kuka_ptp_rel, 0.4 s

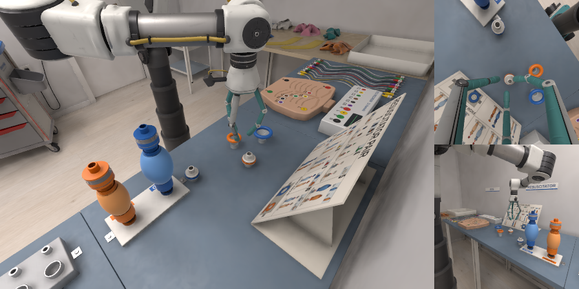R joints 75 34 -83 83 -102 87 122, 554 -107 158, -1 0 -100, -29 96 0, 36, tips 0 -24 200, 21 12 200, -21 12 200. Torso joints 474. Base. Camera 844 -484 540, -54 52 -67, 73 68 -6

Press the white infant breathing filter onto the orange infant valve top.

PTP_REL {A1 -4.27, A2 -4.98, A3 -1.67, A4 -7.41, A5 -3.42, A6 -4.95, A7 -1.73}
GRIP(35.8)
